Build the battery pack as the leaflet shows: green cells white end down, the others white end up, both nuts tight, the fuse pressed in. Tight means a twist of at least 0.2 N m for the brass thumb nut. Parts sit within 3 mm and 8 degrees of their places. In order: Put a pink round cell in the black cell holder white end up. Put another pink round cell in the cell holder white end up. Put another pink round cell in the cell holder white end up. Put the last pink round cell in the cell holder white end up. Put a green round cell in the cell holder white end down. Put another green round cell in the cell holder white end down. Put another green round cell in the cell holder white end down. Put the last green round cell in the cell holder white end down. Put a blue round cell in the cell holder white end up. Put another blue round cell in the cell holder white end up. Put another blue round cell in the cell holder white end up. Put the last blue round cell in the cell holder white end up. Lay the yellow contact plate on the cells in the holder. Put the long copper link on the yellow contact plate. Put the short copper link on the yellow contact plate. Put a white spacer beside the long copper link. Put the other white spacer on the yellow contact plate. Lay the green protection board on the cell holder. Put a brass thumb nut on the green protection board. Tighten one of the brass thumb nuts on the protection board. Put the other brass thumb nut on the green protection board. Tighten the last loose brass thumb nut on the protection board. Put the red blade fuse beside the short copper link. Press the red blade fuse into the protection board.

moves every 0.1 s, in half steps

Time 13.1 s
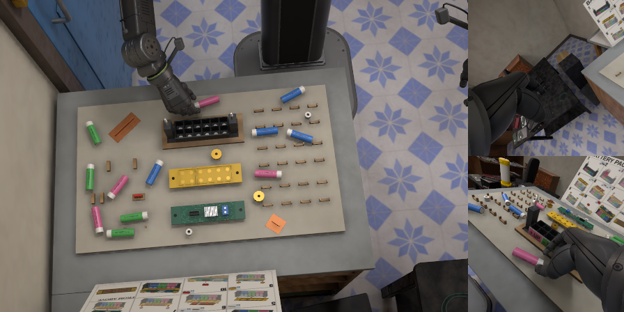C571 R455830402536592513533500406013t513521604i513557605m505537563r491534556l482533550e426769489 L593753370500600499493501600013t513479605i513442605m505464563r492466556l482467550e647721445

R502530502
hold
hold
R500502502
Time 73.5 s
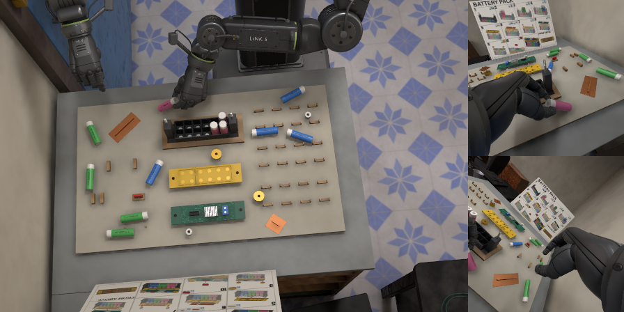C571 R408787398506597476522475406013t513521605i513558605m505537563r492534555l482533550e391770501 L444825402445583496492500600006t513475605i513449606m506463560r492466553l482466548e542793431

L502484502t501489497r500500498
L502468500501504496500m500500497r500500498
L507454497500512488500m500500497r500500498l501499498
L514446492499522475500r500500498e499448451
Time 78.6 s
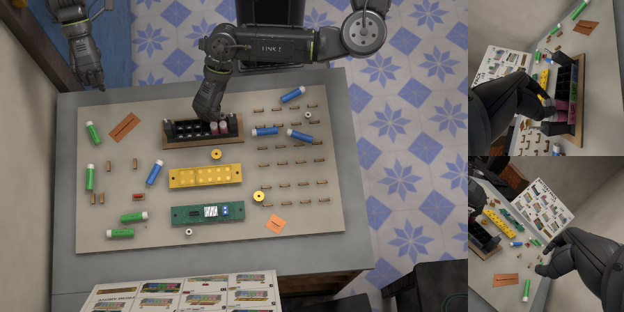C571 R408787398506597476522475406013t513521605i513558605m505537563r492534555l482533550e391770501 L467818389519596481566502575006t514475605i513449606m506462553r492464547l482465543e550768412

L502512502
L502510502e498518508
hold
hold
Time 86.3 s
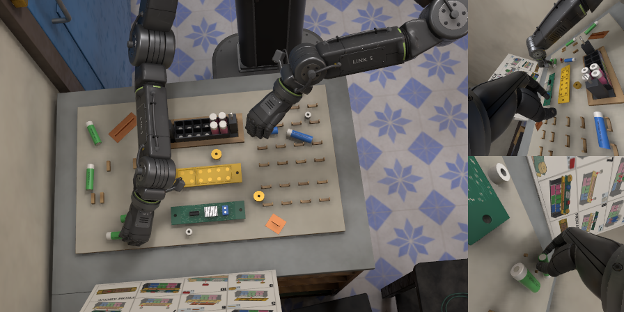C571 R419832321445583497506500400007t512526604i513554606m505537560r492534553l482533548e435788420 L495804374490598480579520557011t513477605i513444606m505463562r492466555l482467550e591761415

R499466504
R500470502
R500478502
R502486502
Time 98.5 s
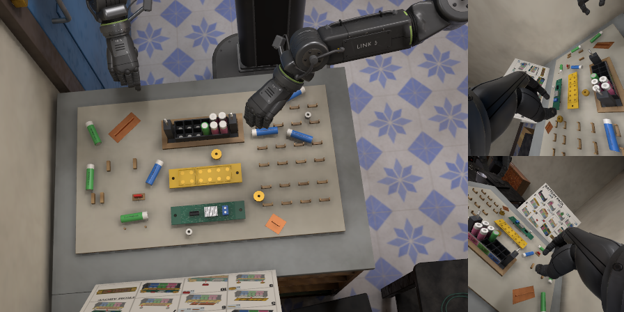C571 R427790399505597475520475405012t512522604i513557605m506537563r492533556l482533550e389752500 L495789374490598480579520557011t513477605i513444606m505463562r492466555l482467550e591746415

R467534481490530519500
R461542478491542525500
R458546474494550531500
R459546472499558535500
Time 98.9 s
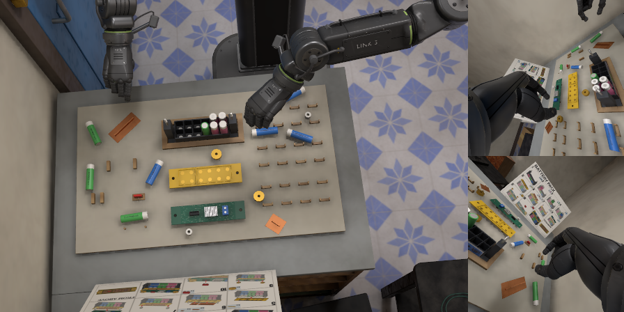C571 R420797395487595472503472404014t512521604i513558605m506537563r492533556l482533550e396765499 L495789374490598480579520557011t513477605i513444606m505463562r492466555l482467550e591746415

R457546469505562538500
R459544468511564537500
R460540466516566536500e593600408
R461536468519564530500e664622407
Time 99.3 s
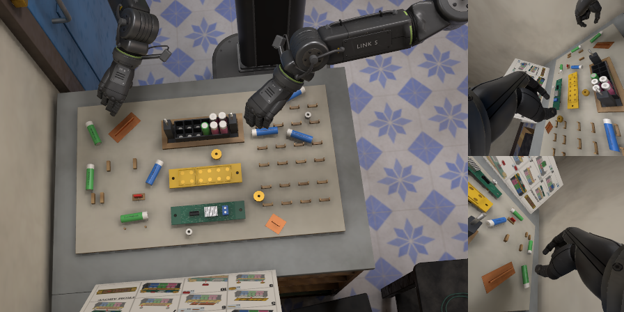C571 R411805390460590486475474407014t512521604i513558605m506537563r492533556l482533550e408782488 L495789374490598480579520558011t513477605i513444606m505463562r492466555l482467550e591746415

R465534471524560525500e716620403
R468538474528560522500e734592384
R466546473535564519500e715546358
R463552470540568514500e678506337
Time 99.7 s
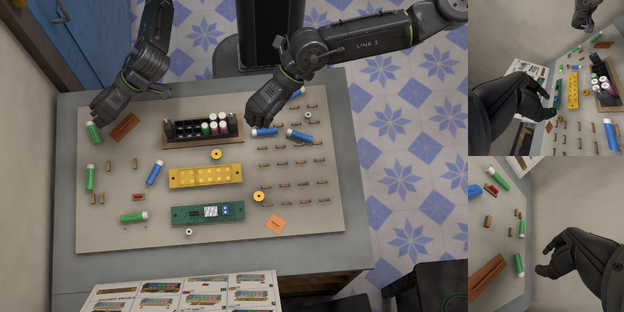C571 R404810386449585510449480416014t512521604i513558605m506537563r492533556l482533550e442798470 L495789374490598480579520558011t513477605i513444606m505463562r492466555l482467550e591746415

R459556468541570510500e636470323
R459554468540566506500e591448326
R463552470535558501500e549434340
R474546477527544497500e517436371
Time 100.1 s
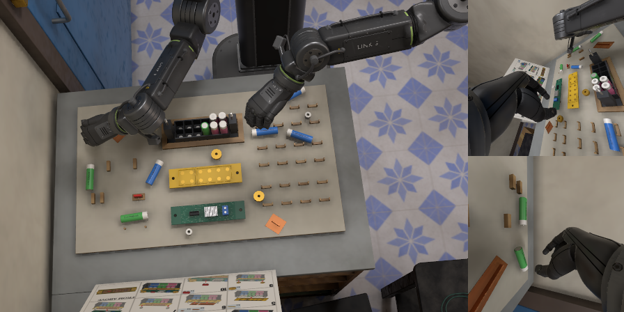C571 R396820381458575552418494442014t512521604i513558605m506537563r492533556l482533550e460792442 L495790374490598480579520558011t513477605i513444606m505463562r492466555l482467550e591746415

R485540485517530497500e499450410
R491528492511518498500e494466446 L501498504
hold
hold
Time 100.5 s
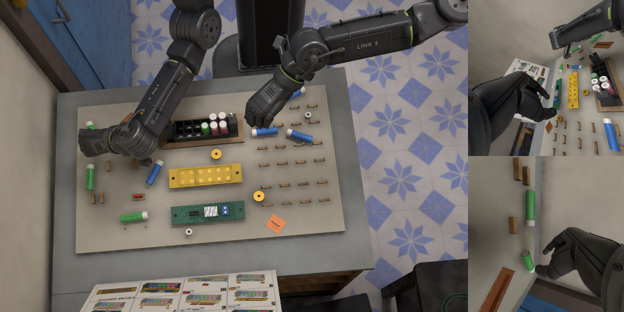C571 R394825379467571563411500454014t512521604i513558605m506537563r492533556l482533550e460786431 L495789374490598480579520558011t513477605i513444606m505463562r492466555l482467550e591746415

hold
hold
R502500502
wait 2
R500510502
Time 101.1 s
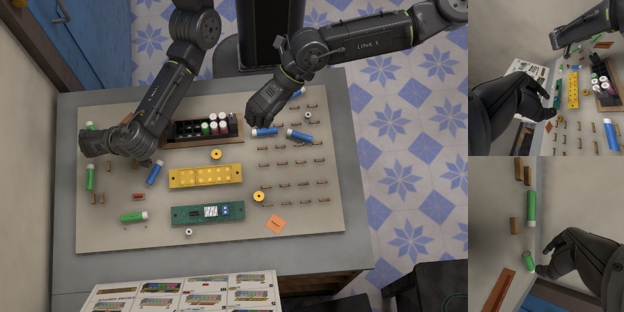C571 R394826379468570563411500454014t512521604i513558605m506537563r492533556l482533550e460785431 L495789374490598480579520557011t513477605i513444606m505463562r492466555l482467550e591746415

R500522502e484500501
R498534502e477502502
R498540502e475500501
R500536502
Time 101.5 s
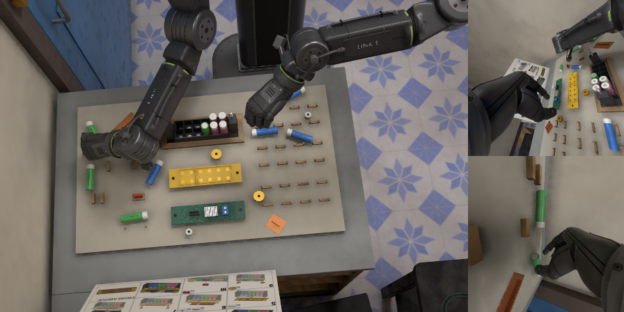C571 R394831379468570563411500454014t512521604i513558605m506537563r492533556l482533550e457786431 L495789374490598480579520557011t513477605i513444606m505463562r492466555l482467550e591746415

R500528502
R502516502
hold
hold
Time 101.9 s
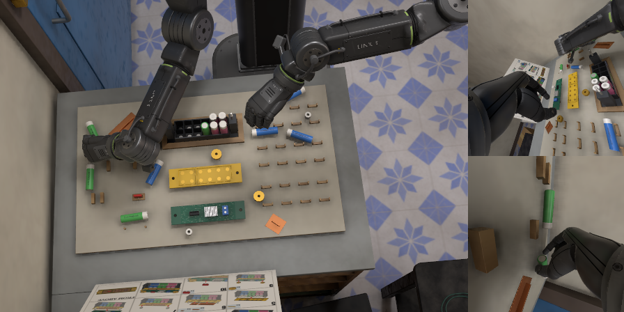C571 R394834379468570563411500454014t512521604i513558605m506537563r492533556l482533550e456786431 L495789374490598480579520557011t513477605i513444606m505463562r492466555l482467550e591746415

hold
Rt501503500i500498500
Rt501505500i500496500
Rt500505500
Rt500504500i500496500
Rt500504500i500496500
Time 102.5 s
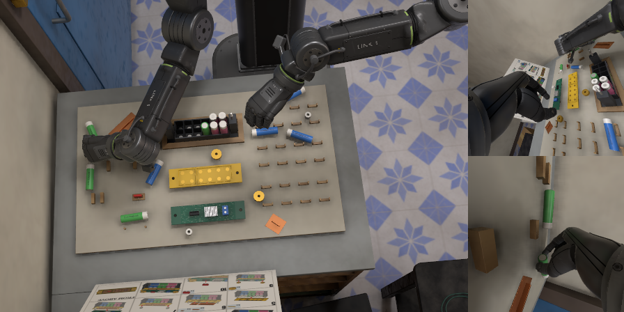C571 R394834379468570563411500454008t513525605i513554605m506537563r492533556l482533550e456786431 L495789374490598480579520557011t513477605i513444606m505463562r492466555l482467550e591746415

Rt500499500i500498500
Rt500502499m500500499r500500499
Rm500500498r500500498l500500499
Rt500505499i500497499m500500497
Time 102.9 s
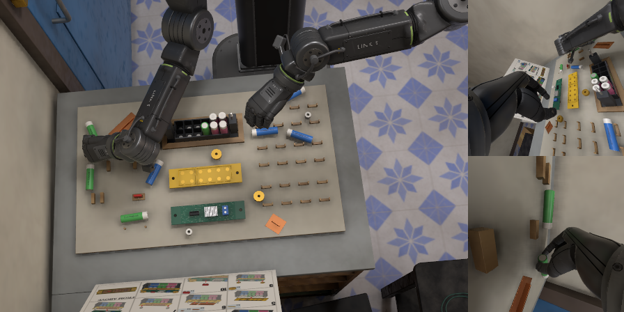C571 R394834379468570563411500454008t513525604i513554606m506537562r492534555l482533550e456786431 L495789374490598480579520557011t513477605i513444606m505463562r492466555l482467550e591746415

R502492502r500501498l500500498
R502486502
R502474502
R501466504
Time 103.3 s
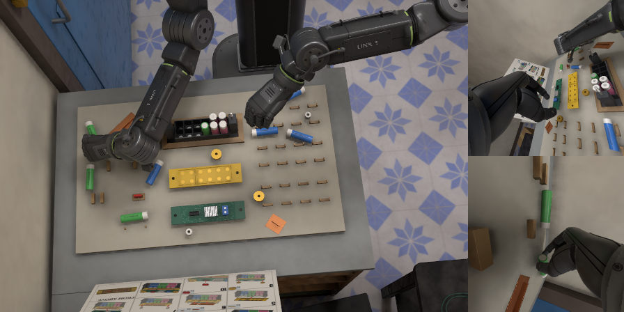C571 R394833379468570563411500454007t513526604i513554605m506537560r492534553l482533548e456786431 L495789374490598480579520557011t513477605i513444606m505463562r492466555l482467550e591746415

R501460504e517498497
R502458502e520494494
R500464502e516494491
R500472502e510494492
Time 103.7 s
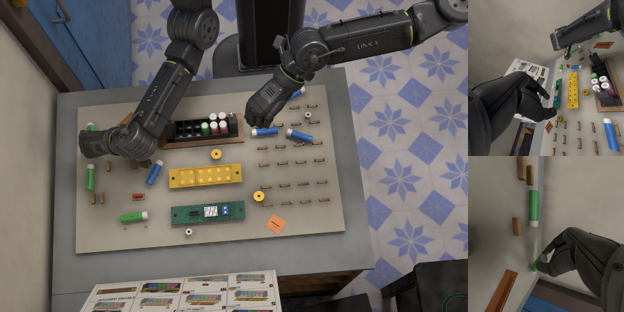C571 R394826379468571563411500454006t513526604i513554605m506537560r492534553l482533548e459786431 L495789374490598480579520557011t513477605i513444606m505463562r492466555l482467550e591746415

hold
hold
hold
hold
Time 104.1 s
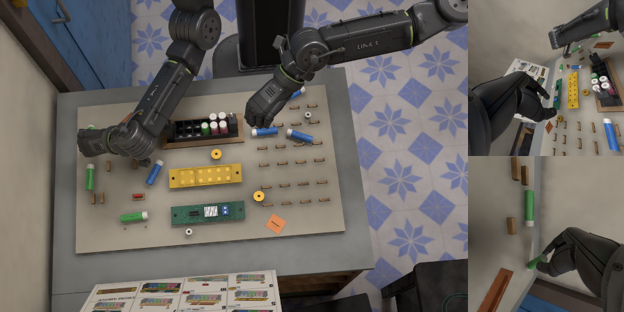C571 R394825379468570563411500454006t513526604i513554605m506537560r492534553l482533548e460785431 L495789374490598480579520557011t513477605i513444606m505463562r492466555l482467550e591746415

R502498502t500507498i501492498
R502496502t501514496i502486496m500500498r500500498l501501499
R502482502498498502500t502520493i504480493m500500497l501501498
R502466502498494502500r500500498
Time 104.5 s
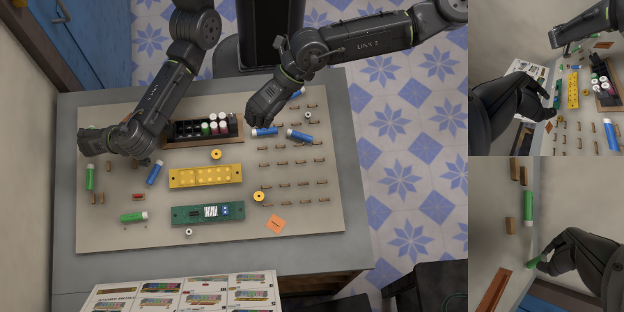C571 R394823379467571563411500454005t513527604i515552606m506537558r492534552l482534546e460786431 L495789374490598480579520557011t513477605i513444606m505463562r492466555l482467550e591746415

R503448505491482502500m500500497r500500498l500500498e513516527
R507432507487468506500i500481492r500500498l500500498e507532556
R517418509478452506500t504519493m500500498r500500498e493548588
R526410513473442505500t505519493m500500498r500500498l500501498e469554608
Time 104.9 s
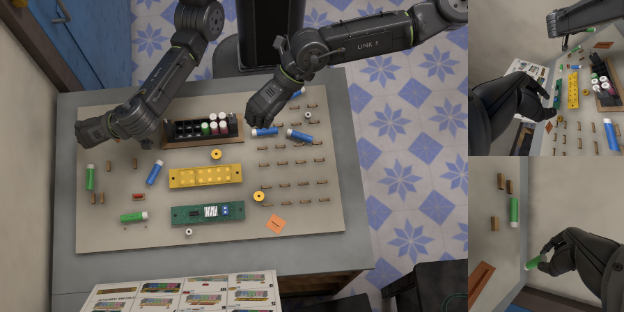C571 R394812379455575549422493438004t511528604i517552606m506537555r492534549l482534544e462790439 L495789374490598480579520557011t513477605i513444606m505463562r492466555l482467550e591746415

R540410516469432500500e453550619
R554418516470428496500t506519493m500501498r500501498e455540618
R566432519471428492500e471528610
R574444518472428488500e467520606
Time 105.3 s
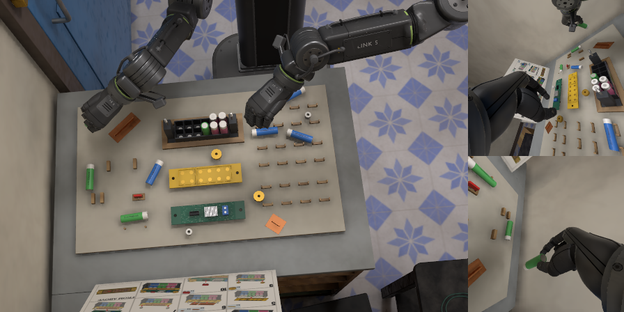C571 R401801380444581519447483417005t512528604i517552606m506538553r492535547l482535543e456797458 L495789374490598480579520557011t513477605i513444606m505463562r492466555l482467550e591746415

R577456521474430485500t506520493r499501499e462512601
R577468521477430479500e440504598
R577478521482430476500e413494593
R580484519485432473500e390482587
